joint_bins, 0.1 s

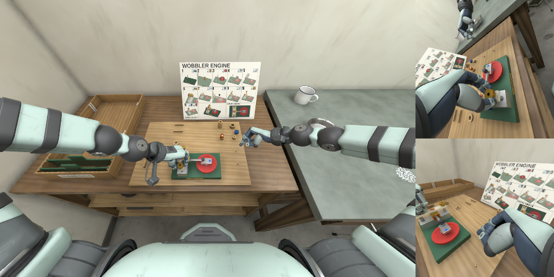R joints 141 53 14 121 -8 -16 -29, 443 -138 140, -25 67 -69, 94 35 0, 0, tips 18 37 68, 14 41 105, 5 37 62, -9 34 56. L joints 153 25 15 140 -1 3 -56, 366 104 116, -3 0 -100, -58 82 2, 17, tips 13 -24 105, 20 -54 105, 5 -54 105, -9 -36 47. Torso joints 751. Base. Head 0 53. Camera 129 -1 596, 60 0 -80, 0 -100 0

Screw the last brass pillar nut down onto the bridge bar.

128 128 128 128 128 128 128 0 128 128 128 128 128 128 128 128 128 128 128 128 122 133 126 115 121 98 89 6 128 126 127 128 129 128 128 129 128 128 128 128 128 128 128 128 128 128
